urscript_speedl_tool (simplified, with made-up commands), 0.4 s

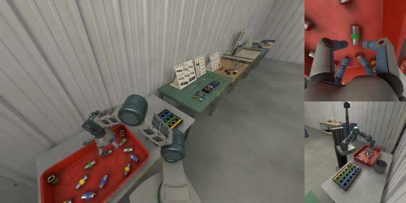R -287 682 353, 9 99 5, 31 -8 95, 62, tips 0 -41 157, 41 0 158, 0 40 158, -41 0 157. Base. Camera 1561, 0 63 78, 100 0 0

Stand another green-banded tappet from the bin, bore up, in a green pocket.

speedl(in_tool([0.008, -0.006, 0.088, 0.00, 0.00, -0.03]), a=5)
rq_move(156)
set_thumb([0.000, 0.000, 0.000])
set_index([0.000, 0.000, 0.000])
set_middle([0.000, 0.000, 0.000])
set_ring([0.000, 0.000, 0.000])
set_base([0.000, 0.000, 0.000])
